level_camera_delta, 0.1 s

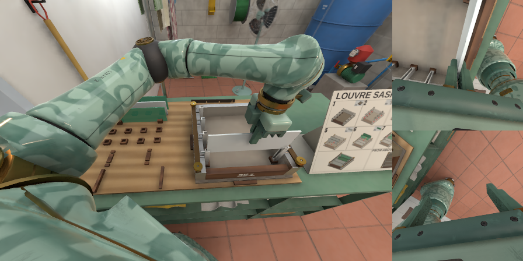R 455 185 -31, 0 100 -1, 85 -1 -53, 110. L 169 308 238, -1 100 0, 6 0 -100, 5. Base. Head 32 49. Camera 1243, 0 75 66, 100 0 0

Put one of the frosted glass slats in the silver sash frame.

R500500500 L499507499501500500495 B500500500
